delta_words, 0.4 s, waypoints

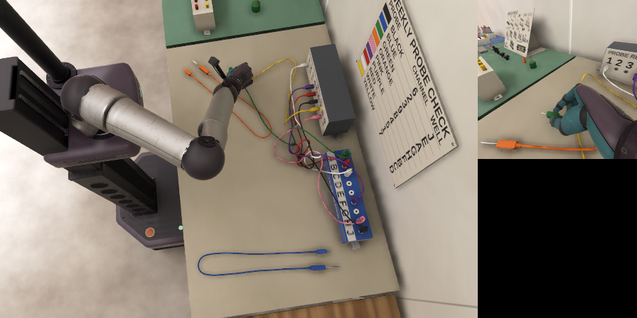R -79 1115 725, -36 77 53, 83 0 55, 1, tips 15 36 124, 16 58 125, 7 45 63, -10 43 56, -22 42 51. Base. Camera 1168, -5 94 33, 100 5 0

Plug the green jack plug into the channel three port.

R right 54 up 43 near 13 cw 31 close 1t502519493i503481492m500500500r500500500l500500500 B500500500
